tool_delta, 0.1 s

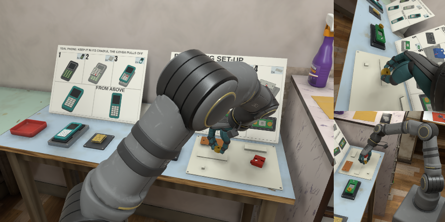R 150 442 618, 1 100 0, -57 0 82, 16, tips 13 24 104, 20 52 105, 5 53 105. Base. Camera 504, 0 46 89, 100 1 0

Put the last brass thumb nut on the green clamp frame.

R523538492499501443485t501515495i499493498m500492497
